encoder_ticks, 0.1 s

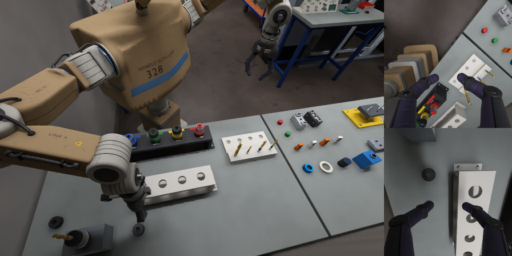R joints 123 59 -131 106 -73 13 -2, 355 -425 130, -1 2 -100, -70 71 2, 53, tips 0 -35 146, 0 34 147. L joints 135 16 -123 89 -74 43 -26, 417 208 291, 0 0 -100, 100 -3 0, 33, tips 0 25 146, 0 -25 147. Torso joints 547. Base. Camera 554 -449 738, -34 49 -81, 81 59 2
3447,2714,558,3250,1217,2197,2030,53,0,-35,146,0,34,147,3589,2234,649,3056,1209,2532,1756,33,0,25,146,0,-25,147,547,0,0,2048

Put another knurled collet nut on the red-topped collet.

3408,2743,524,3148,1250,2177,1725,53,0,-35,146,0,35,147,3588,2234,649,3056,1210,2532,1755,34,0,26,146,0,-26,147,547,0,0,2048
